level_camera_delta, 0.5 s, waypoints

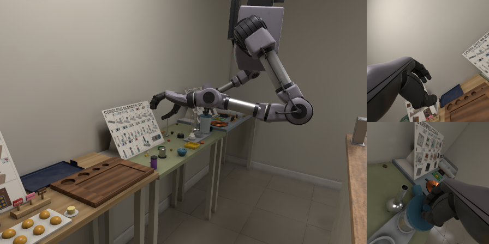R 194 447 1985, -1 100 1, 25 -1 97, 15, tips 15 33 124, 22 63 125, 5 62 125, -12 43 56, -28 41 51. L -83 248 1080, -66 74 11, 68 66 -32, 40, tips 15 -19 124, 23 -74 125, 5 -75 125, -13 -75 122, -34 -75 109. Base. Camera 1393, 1 26 97, 100 -6 0

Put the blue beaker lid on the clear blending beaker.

R500504500500500500486t504536482i498478491m500480490r500499500l500500500 L500501500500500500499t500500500i500500500m500501500r500500500l500500500 B500500500
